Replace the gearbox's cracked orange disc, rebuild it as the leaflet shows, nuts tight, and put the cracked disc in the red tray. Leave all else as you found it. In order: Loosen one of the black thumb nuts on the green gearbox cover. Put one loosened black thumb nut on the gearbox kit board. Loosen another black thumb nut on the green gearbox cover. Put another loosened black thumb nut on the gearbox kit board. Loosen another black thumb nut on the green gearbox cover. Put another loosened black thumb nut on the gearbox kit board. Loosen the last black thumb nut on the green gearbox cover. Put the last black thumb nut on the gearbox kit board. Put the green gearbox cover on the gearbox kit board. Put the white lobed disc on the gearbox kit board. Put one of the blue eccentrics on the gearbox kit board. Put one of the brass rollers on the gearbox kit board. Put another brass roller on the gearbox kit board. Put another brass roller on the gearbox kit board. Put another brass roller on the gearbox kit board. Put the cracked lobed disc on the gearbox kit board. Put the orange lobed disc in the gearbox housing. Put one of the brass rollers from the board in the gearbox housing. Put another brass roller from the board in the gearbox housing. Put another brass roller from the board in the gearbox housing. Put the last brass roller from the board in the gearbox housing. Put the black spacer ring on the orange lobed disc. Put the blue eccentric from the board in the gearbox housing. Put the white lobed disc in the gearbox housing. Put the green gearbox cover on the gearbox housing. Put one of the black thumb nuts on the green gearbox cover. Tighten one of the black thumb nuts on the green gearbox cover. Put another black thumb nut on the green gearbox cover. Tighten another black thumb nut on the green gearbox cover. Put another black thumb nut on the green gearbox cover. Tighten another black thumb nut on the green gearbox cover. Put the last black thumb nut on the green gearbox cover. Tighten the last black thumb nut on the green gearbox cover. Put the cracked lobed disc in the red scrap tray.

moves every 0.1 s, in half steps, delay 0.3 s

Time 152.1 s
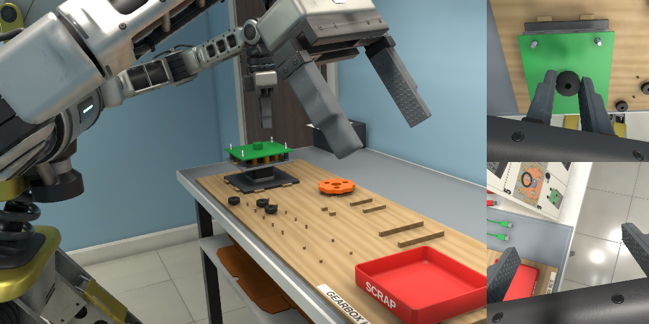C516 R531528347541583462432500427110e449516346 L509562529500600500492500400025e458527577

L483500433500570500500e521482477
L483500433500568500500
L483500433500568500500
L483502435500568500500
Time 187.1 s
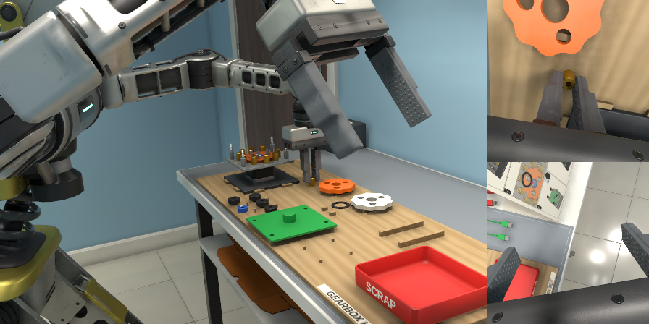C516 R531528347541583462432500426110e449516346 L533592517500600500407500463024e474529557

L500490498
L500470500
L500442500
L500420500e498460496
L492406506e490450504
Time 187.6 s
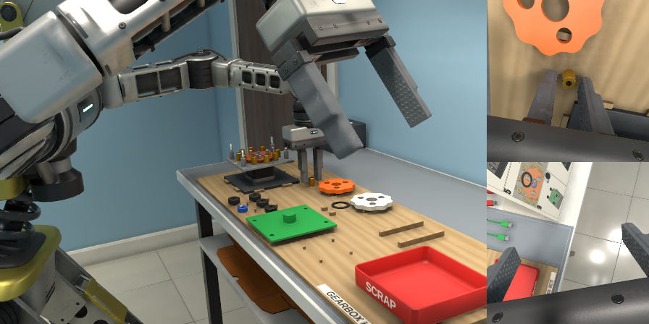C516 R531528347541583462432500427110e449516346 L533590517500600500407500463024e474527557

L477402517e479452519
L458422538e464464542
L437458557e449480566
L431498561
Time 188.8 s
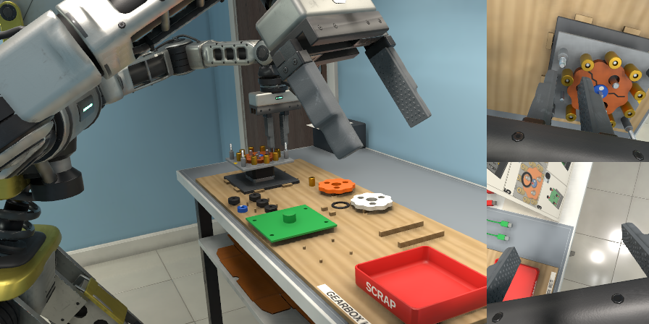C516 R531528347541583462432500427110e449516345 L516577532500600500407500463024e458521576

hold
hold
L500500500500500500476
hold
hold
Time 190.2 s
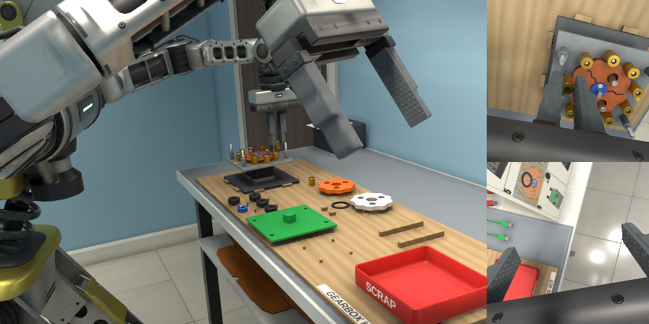C516 R531528347541583462432500427110e449516346 L516569531500600500407500463013e459518575

L539522424
L533558437
L520584463
L509598484e514536491
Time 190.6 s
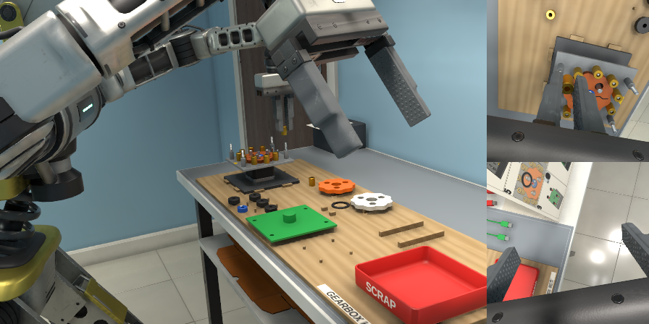C516 R531527347541583462432500427110e449516346 L522564519500600500407500463013e468515563

L500592498
L498574500
L500552502
L500534500
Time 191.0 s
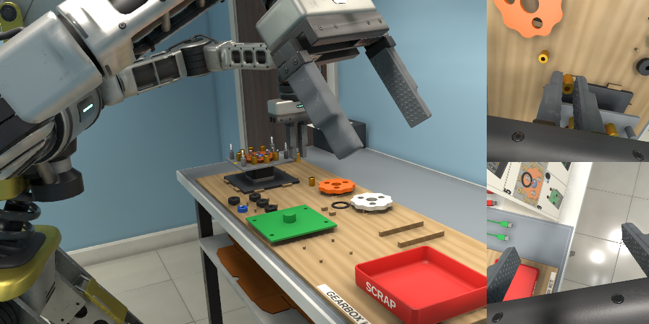C516 R531528347541583462432500426110e449516346 L526582512500600500407500463013e472523560

L500518500
L500506500
hold
hold
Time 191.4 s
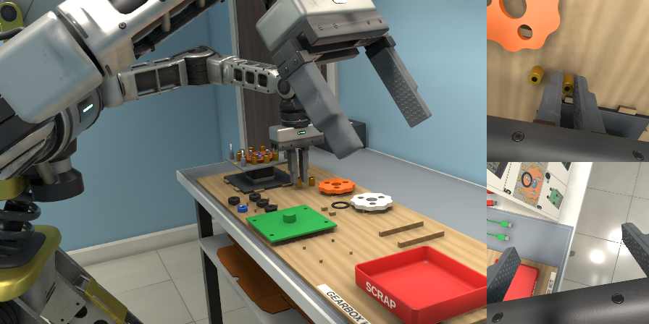C516 R531528347541583462432500427110e449516346 L526592512500600500407500463013e472527560

L500502500500500500514
L500502500500500500511
hold
hold
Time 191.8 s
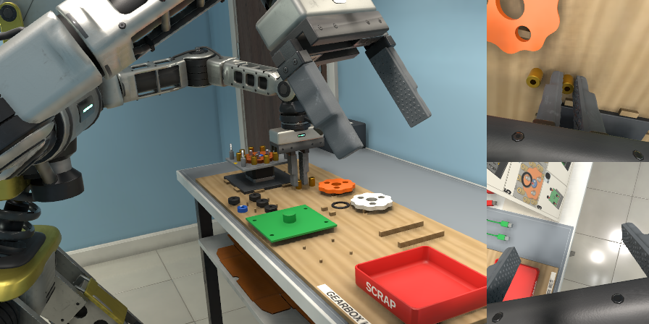C516 R531528347541583462432500426110e449516346 L526592512500600500407500463026e472527560

L500488500
L500468500
L500440500
L500414500
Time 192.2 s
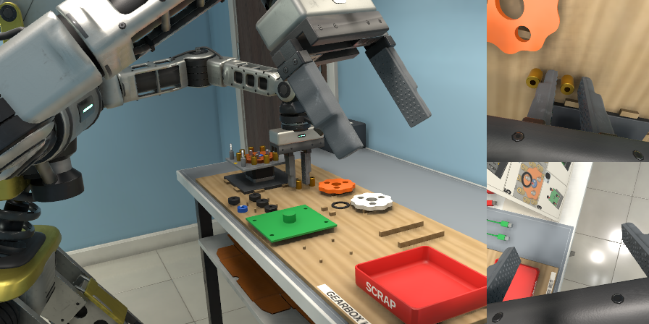C516 R531528347541583462432500426110e449516346 L526591512500600500407500463024e472527560

L490402506e488452505
L471402517e475450521
L444424534e458460544
L418460548
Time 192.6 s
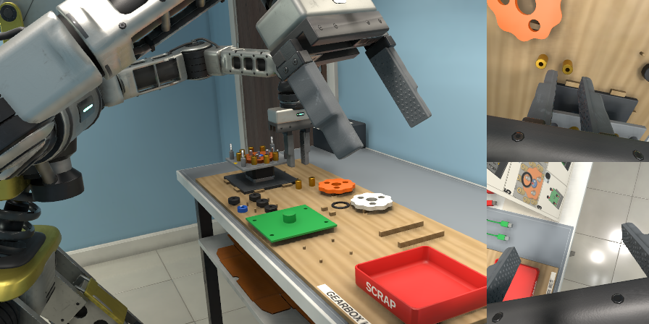C516 R531528347541583462432500427110e449516346 L525575513500600500407500463024e470520561

L401488558
L395498559
L406512554
L426532543
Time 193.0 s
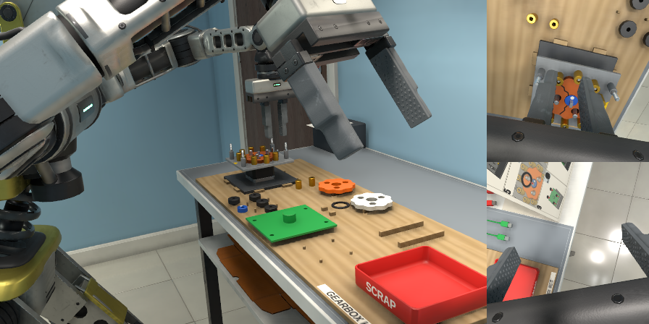C516 R531528347541583463432500426110e449516346 L507565524501600500407501463024e459515574

L451548528
L475550513
L494542504
L500536500e502506500
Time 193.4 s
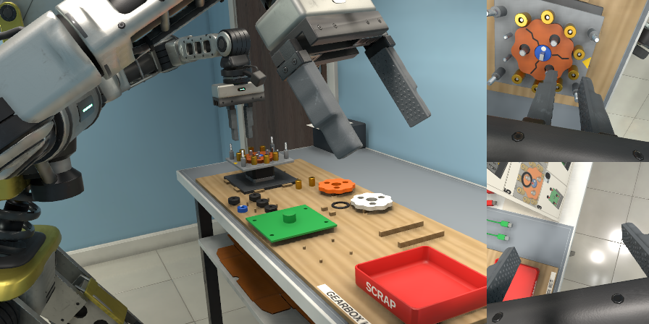C516 R531527347541583463432500426110e449516346 L493572532501600500407501463024e445520585

L500526500
hold
hold
hold
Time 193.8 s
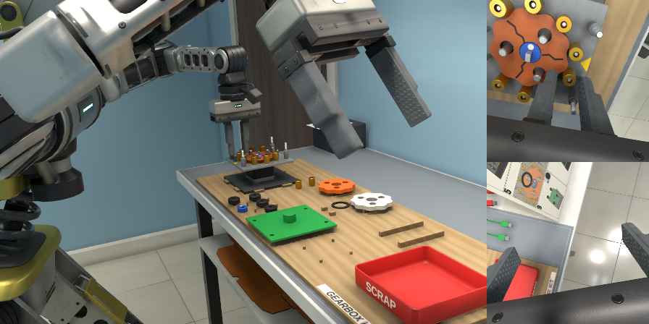C516 R531527347541583462432500426110e449516345 L493578532500600500407500463024e445522586

L500500500500500500476
hold
hold
hold
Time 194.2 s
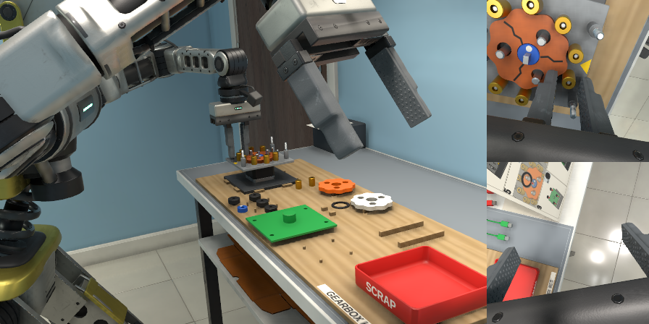C516 R531528347541583462432500427110e449516345 L492578532500600500407500463013e445522586

L500492500
L500476500
L502460500
L502450498
L517446485
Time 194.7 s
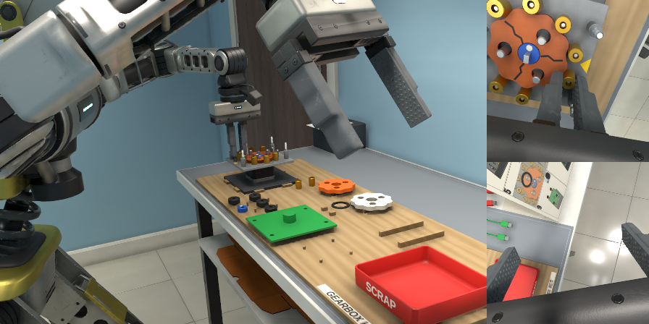C516 R531528347541583462432500427110e449516345 L493576532500600500407500463013e444521586

L540448466
L564460447
L583482430e579474427
L585512426e580488421
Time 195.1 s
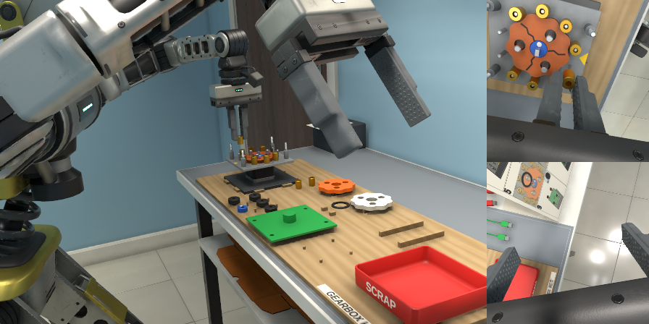C516 R531527347541583462432500427110e449516345 L498564527500600500407500463013e449517582

L579540433e569508429
L558572453e550528450
L529600477500500498500e529542477
L508606494e512548499
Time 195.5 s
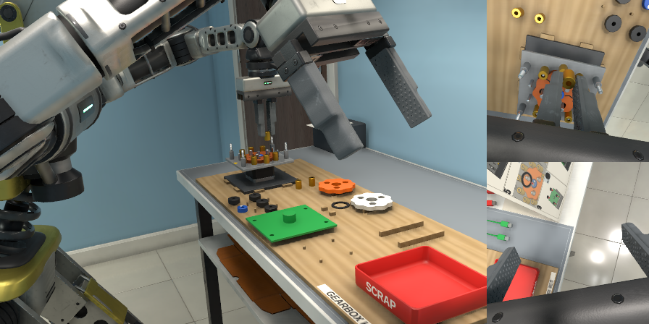C516 R531527347541583462432500426110e449516346 L515568512499600500407499463013e465515567

L500592500e508540500
L500566502
L500542500
L498524500
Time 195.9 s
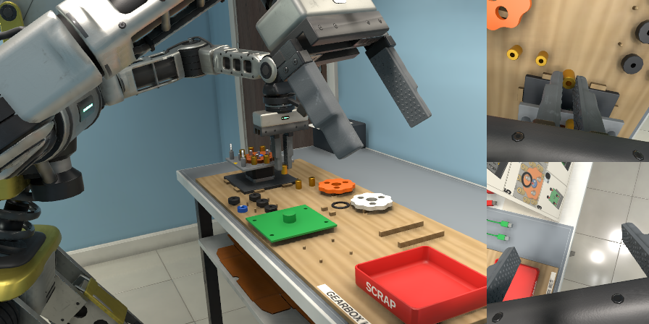C516 R531528347541583462432500426110e449516346 L517586511500600500407500463013e469523564

L500510500
hold
hold
hold
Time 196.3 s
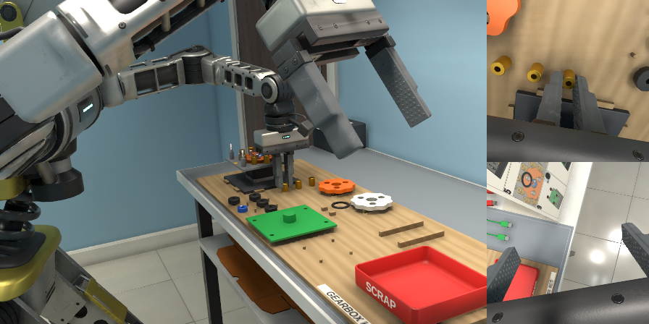C516 R531527347541583462432500427110e449516346 L517592511500600500407500463013e470526564

L500502500500500500514
L500502500500500500511
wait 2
L500488500
L500468500
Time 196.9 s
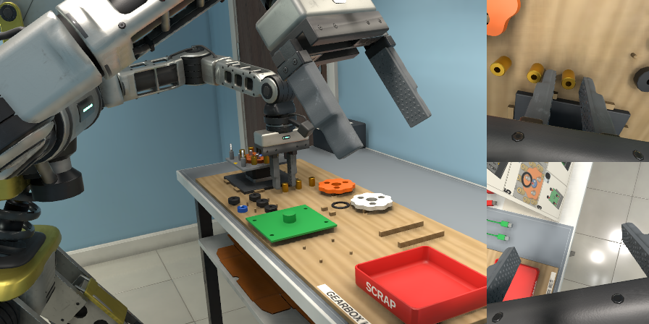C516 R531528347541583462432500426110e449516346 L517592511500600500407500463024e470526564

L500440500
L500416500
L490402506e486452505
L471402519e473450519
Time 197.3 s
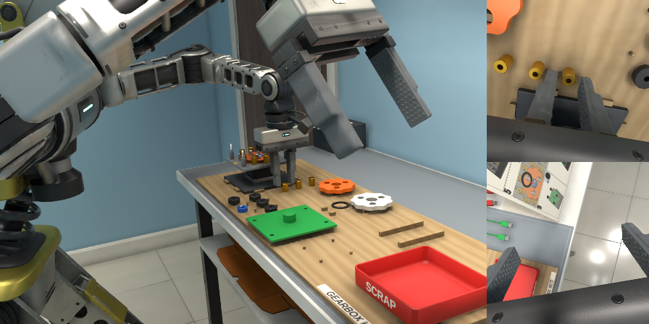C516 R531528347541583462432500427110e449516346 L517588511500600500407500463024e469524564

L444424534
L420460549
L416498550
L428530543
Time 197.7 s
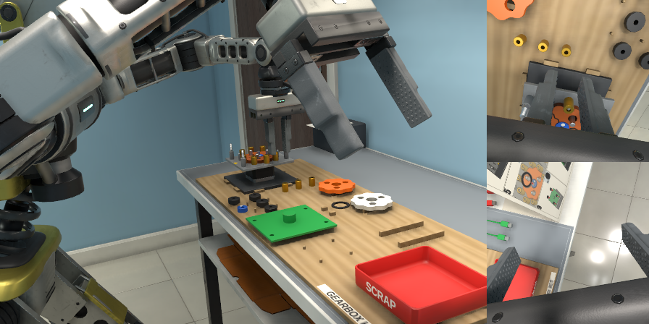C516 R531528347541583462432500427110e449516346 L513568513501600500407501463024e463515569

L453546530
L477548515
L492542504
L500536500
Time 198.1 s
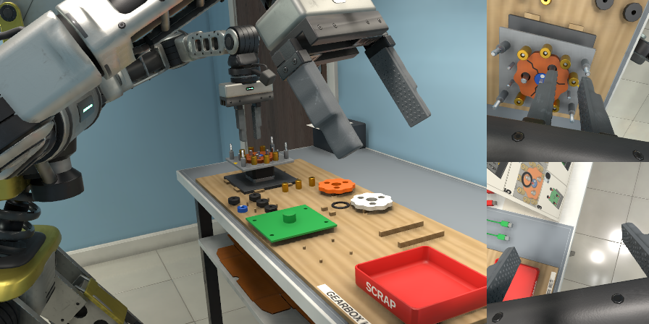C516 R531527347541583463432500426110e449516346 L497570524501600500407501463024e452518580

L500526500e502506500
L500512500e500498500
hold
hold
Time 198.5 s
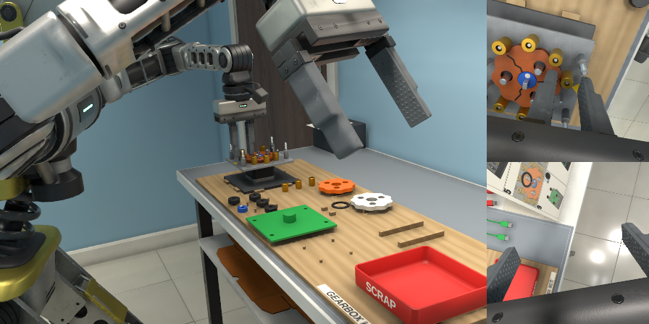C516 R531528347541583462432500426110e449516346 L496577524500600500407500463024e452521581

L500500500
L500500500500500500476
hold
hold
hold
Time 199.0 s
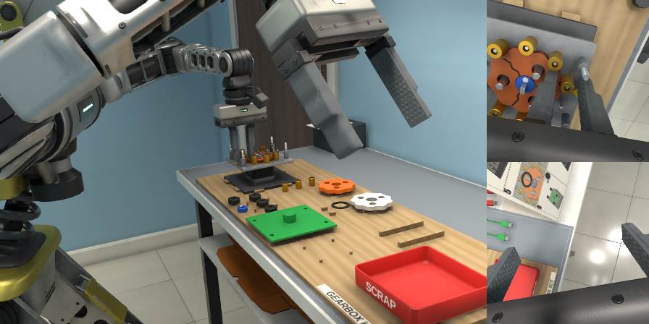C516 R531528347541583462432500427110e449516346 L496578524500600500407500463019e452521581

L500492500
L500478500
L500466500
L502458500
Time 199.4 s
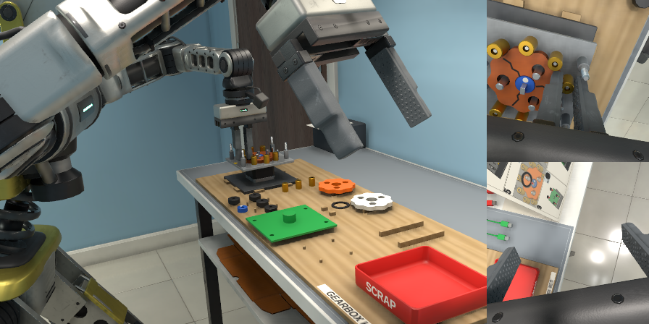C516 R531528347541583462432500427110e449516346 L496578524500600500407500463013e452520581

L508452490
L523444473
L538454452
L553480432e559476437
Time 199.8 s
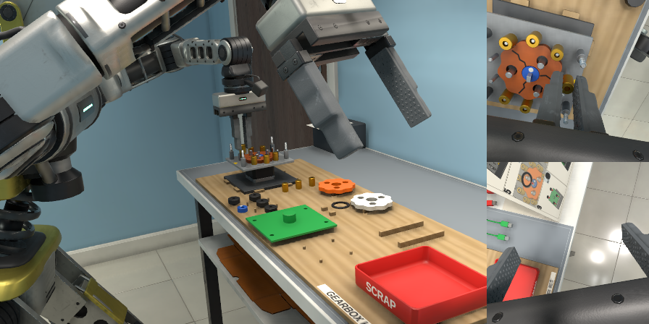C516 R531527347541583462432500427110e449516346 L496569523500600500407500463013e452517580

L555520430e559492437
L547558444
L530586465
L513600487
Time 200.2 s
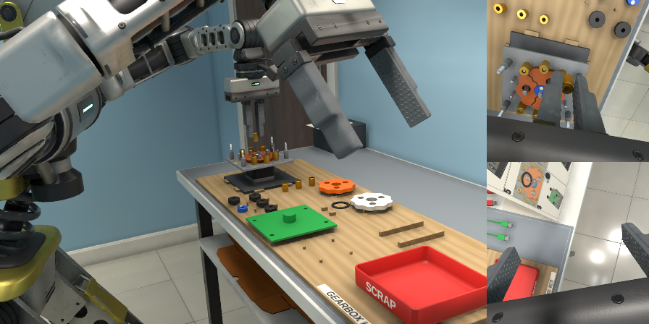C516 R531528347541583462432500427110e449516346 L507566509499600501407500463013e463513568

L502594498
L500574502e506530500
L500552500e504516498
L500534500
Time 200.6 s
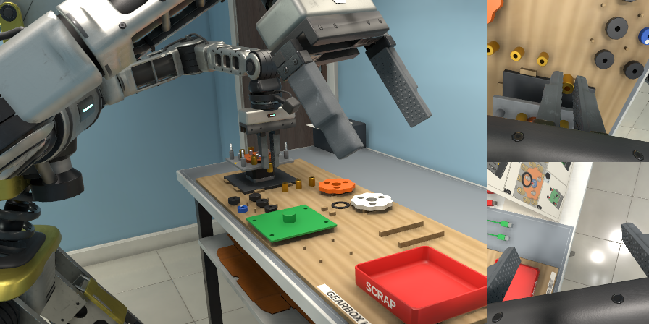C516 R531528347541583462432500426110e449516346 L510584506500600500407500463013e468522565

L498520500
L498520502
L502502500500500500500
hold
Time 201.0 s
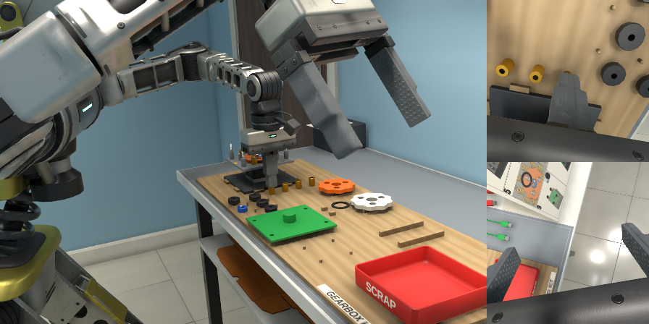C516 R530527347541583463432500427110e449516346 L510590506501600500407501463000e469524564

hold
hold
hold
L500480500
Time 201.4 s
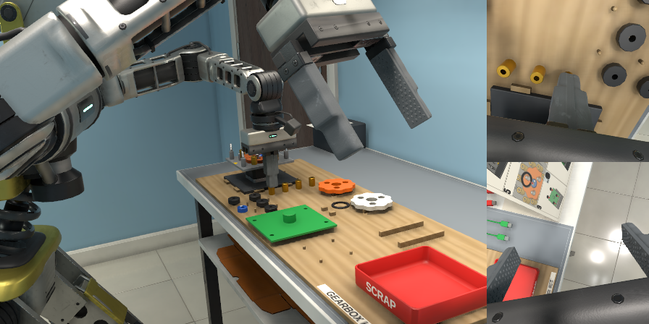C516 R531528347541583462432500427110e449516346 L510590506501600500407501463000e469524564

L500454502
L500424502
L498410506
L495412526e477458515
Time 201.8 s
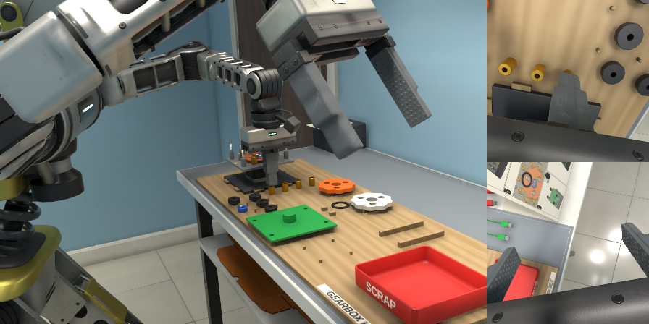C516 R531528347541583462432500426110e449516346 L510586506501600500407501463000e468522565

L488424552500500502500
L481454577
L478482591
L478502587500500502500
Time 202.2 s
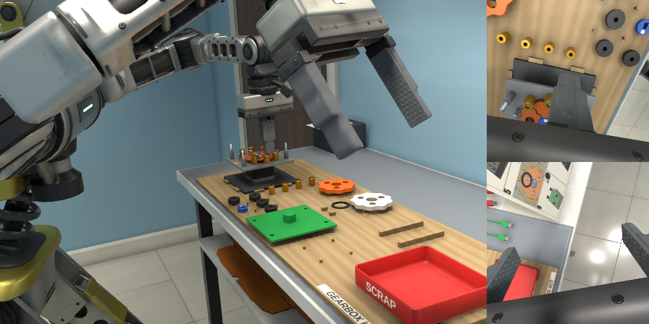C516 R531528347541583462432500426110e449516346 L509566514501600500407501463000e464514568

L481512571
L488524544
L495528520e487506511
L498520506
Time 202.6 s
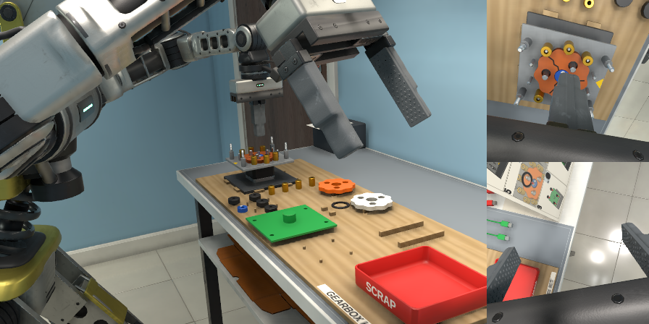C516 R531527347541583463432500426110e449516346 L504567531500600500407500463000e453517579

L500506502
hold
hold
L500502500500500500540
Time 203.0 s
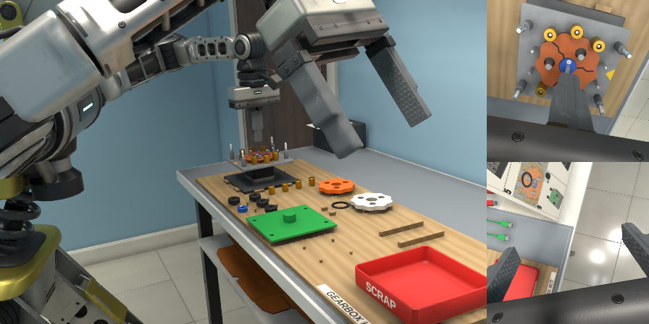C516 R531528347541583462432500427110e449516345 L504570532500600500407500463000e451518581

L500504500500500500540
L500506500500500500540
L500508500500500500540
L500516500500500500540
L500524500500500500517
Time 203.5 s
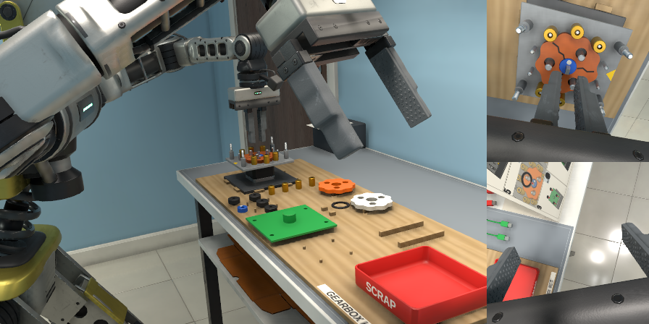C516 R531528347541583462432500427110e449516345 L504571532500600500407500463040e451518581

L500528500
L500528500
L500528500
L500526500
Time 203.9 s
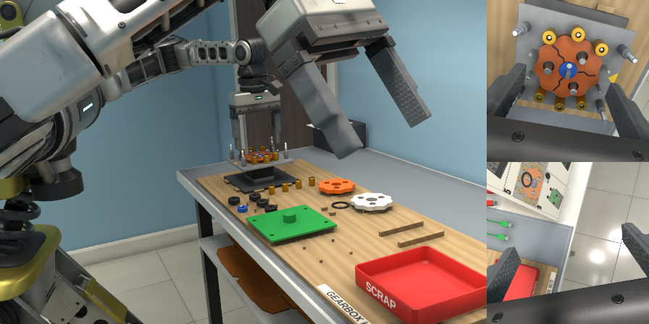C516 R531528347541583462432500427110e449516345 L504575532500600500407500463087e451520581

L500516500
hold
hold
L500498500500500500482
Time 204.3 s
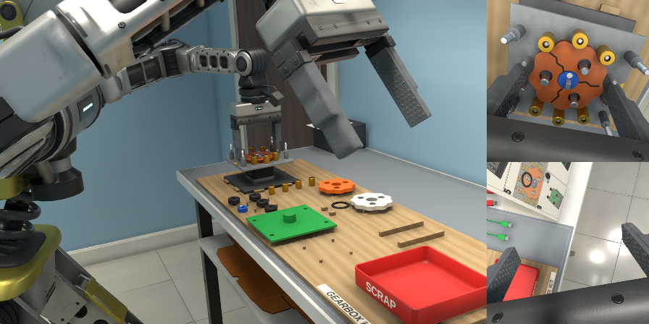C516 R531528347541583462432500426110e449516345 L504580532500600500407500463087e452522581

hold
L500500500
hold
L500498500
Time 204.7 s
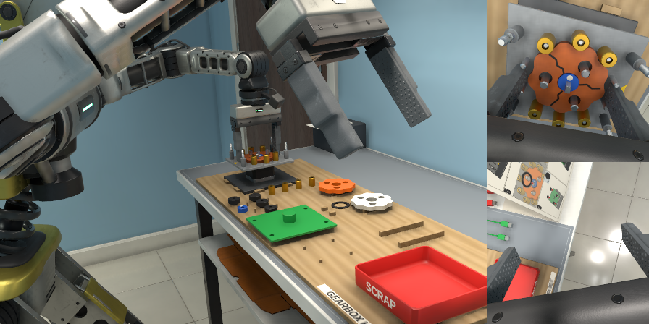C516 R531528347541583462432500426110e449516345 L504580532500600500407500463078e452522582

L500490500
L500482500
L500480500
L500478500
L500474500
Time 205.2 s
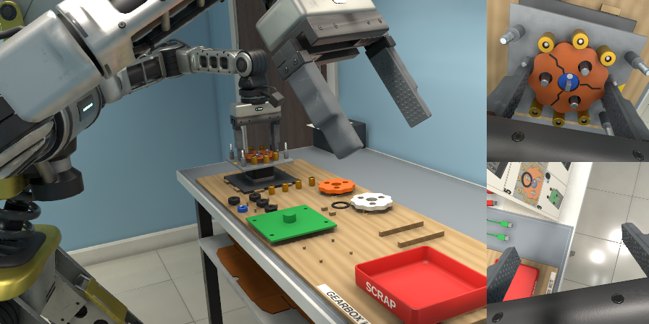C516 R531528347541583462432500426110e449516345 L504578532500600500407500463078e452522582

L502468496
L511454482e513474485
L520446465
L533460435
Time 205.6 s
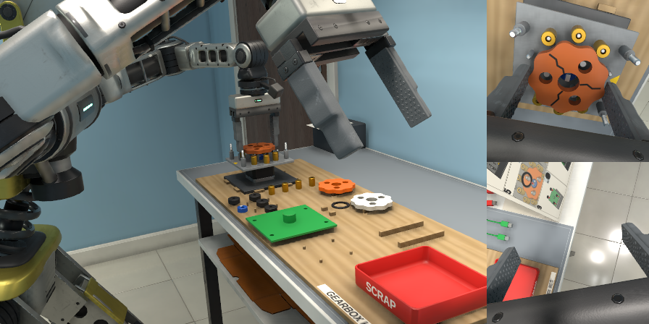C516 R531527347541583462432500427110e449516345 L504572532500600500407500463078e452520581

L544484410
L553498394
L555504392e568490407
L550528402e556502414
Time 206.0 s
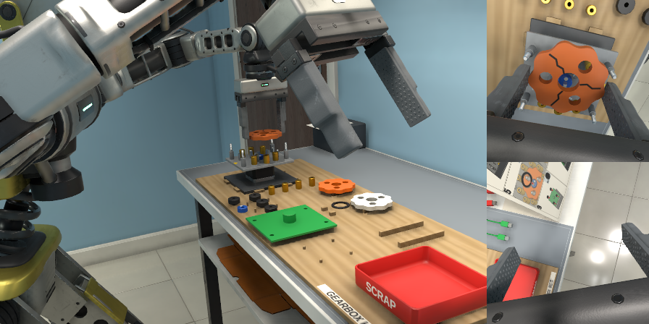C516 R531528347541583462432500427110e449516345 L512565516499600500407499463078e461515571

L539558422e545520430
L524590455
L511604482
L502596498
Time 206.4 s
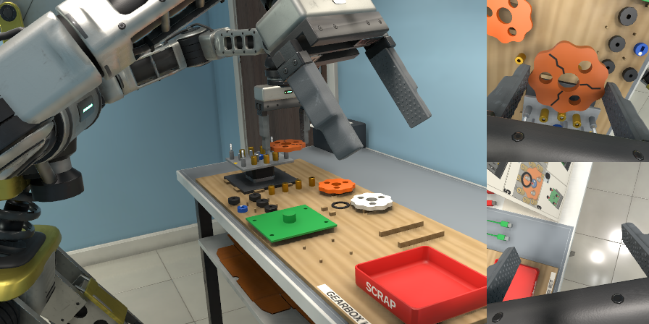C516 R531528347541583462432500427110e449516346 L521571499499600500407499463078e474516553

L498576500
L498552502
L500532502
L500514500
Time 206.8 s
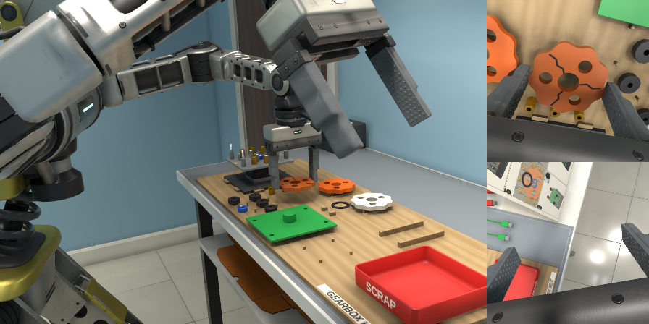C516 R531527347541583462432500426110e449516346 L522592496499600500407499463078e476526551

L500504500
hold
hold
L500502502500500500514
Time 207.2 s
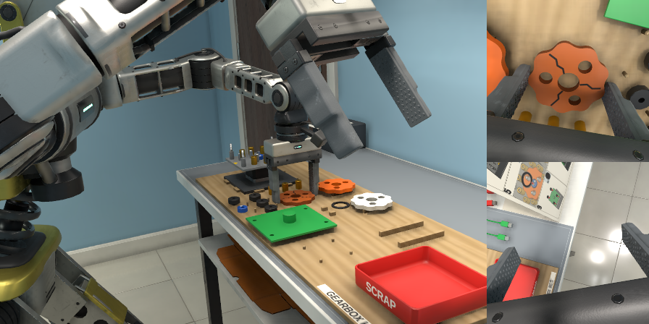C516 R531528347541583462432500426110e449516346 L522594496500600500407500463078e477528551

L500502502500500500508
hold
hold
L500488500e500488498
L500470500e498478500
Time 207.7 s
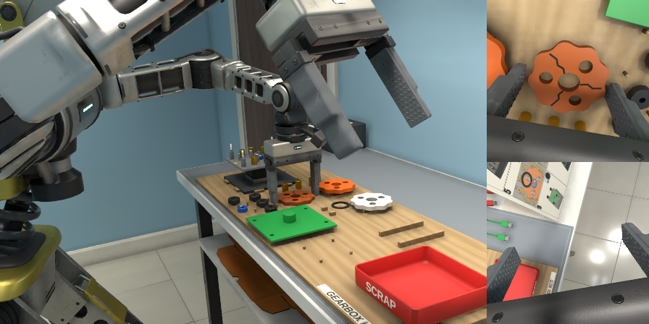C516 R531528347541583462432500427110e449516346 L522595496500600500407499463086e476528551

L504452500e498474498
L512438503e498472496
L532442509
L559458521
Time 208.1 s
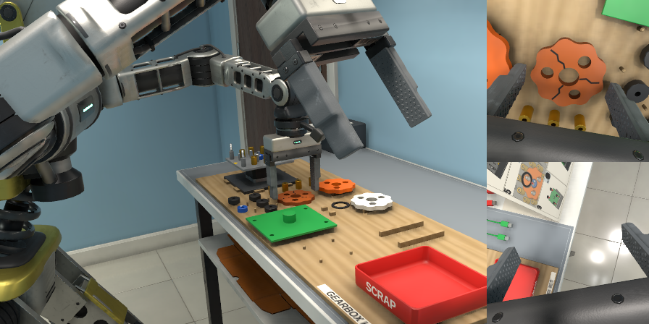C516 R531528347541583462432500427110e449516346 L522587497500600500407500463086e476524551

L577480527
L583494528
L571500525
L551502518
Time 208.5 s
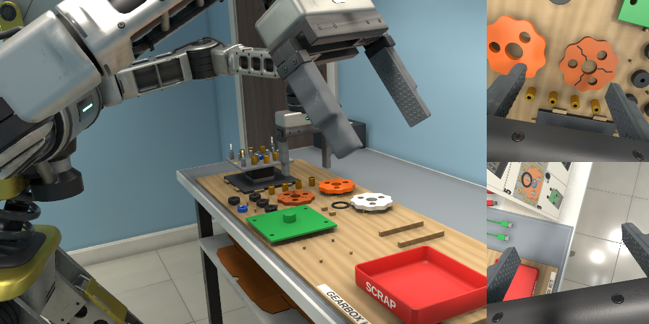C516 R531528347541583462432500427110e449516346 L533580500499600500407499463086e478522546

L530502511
L514502505
L504500502
hold
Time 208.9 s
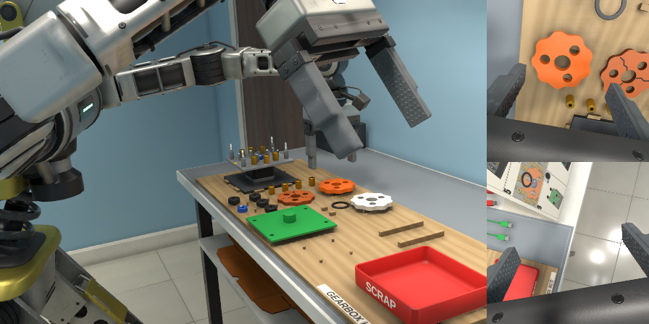C516 R531528347541583462432500427110e449516346 L544580504499600500407499463086e481525537

hold
L500520500
L502540502
L500550502e498516504
